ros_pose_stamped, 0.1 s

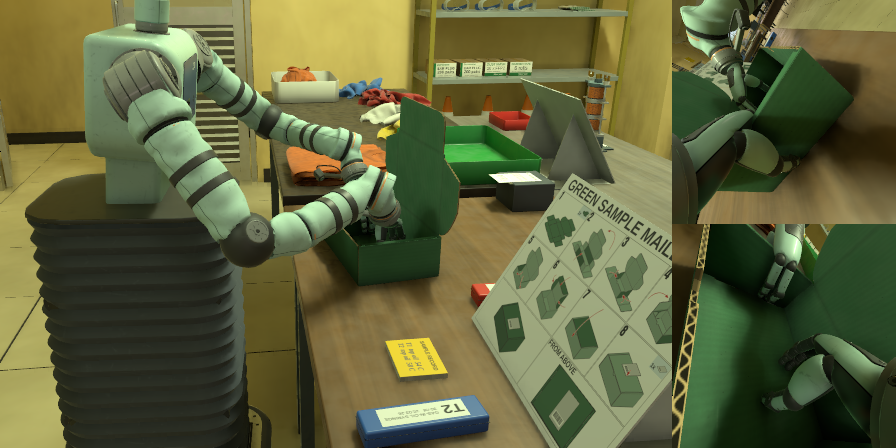R 497 -82 15, 1 0 -100, 55 84 1, 43, tips 12 11 105, 18 67 105, 4 68 106. L 463 70 21, 17 -3 -98, -22 97 -7, 7, tips 13 -29 105, 17 -47 105, 4 -51 105. Base. Camera 298 -1348 564, 6 93 -35, 100 -7 0
right_pose: {position: {x: 0.4966, y: -0.0819, z: 0.0151}, orientation: {x: 0.285, y: 0.959, z: 0.002, w: 0.004}}
right_gripper: {position: 0.0434}
right_thumb: {thumb_x: 0.0124, thumb_y: 0.0114, thumb_z: 0.1047}
right_index: {index_x: 0.0175, index_y: 0.0669, index_z: 0.1052}
right_middle: {middle_x: 0.0036, middle_y: 0.0680, middle_z: 0.1055}
left_pose: {position: {x: 0.4632, y: 0.0697, z: 0.0212}, orientation: {x: -0.113, y: 0.990, z: -0.027, w: 0.084}}
left_gripper: {position: 0.0072}
left_thumb: {thumb_x: 0.0134, thumb_y: -0.0289, thumb_z: 0.1045}
left_index: {index_x: 0.0173, index_y: -0.0469, index_z: 0.1046}
left_middle: {middle_x: 0.0037, middle_y: -0.0506, middle_z: 0.1047}
base: {forward: 0.0000, left: 0.0000, turn_left: 0.000}

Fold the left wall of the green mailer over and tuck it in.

right_pose: {position: {x: 0.4958, y: -0.0833, z: 0.0071}, orientation: {x: 0.284, y: 0.959, z: -0.001, w: -0.001}}
right_gripper: {position: 0.0429}
right_thumb: {thumb_x: 0.0145, thumb_y: 0.0116, thumb_z: 0.1052}
right_index: {index_x: 0.0171, index_y: 0.0676, index_z: 0.1053}
right_middle: {middle_x: 0.0039, middle_y: 0.0674, middle_z: 0.1063}
left_pose: {position: {x: 0.4636, y: 0.0700, z: 0.0081}, orientation: {x: -0.112, y: 0.990, z: -0.026, w: 0.083}}
left_gripper: {position: 0.0000}
left_thumb: {thumb_x: 0.0135, thumb_y: -0.0379, thumb_z: 0.1020}
left_index: {index_x: 0.0174, index_y: -0.0440, index_z: 0.1037}
left_middle: {middle_x: 0.0037, middle_y: -0.0493, middle_z: 0.1041}
base: {forward: -0.0001, left: 0.0000, turn_left: 0.000}
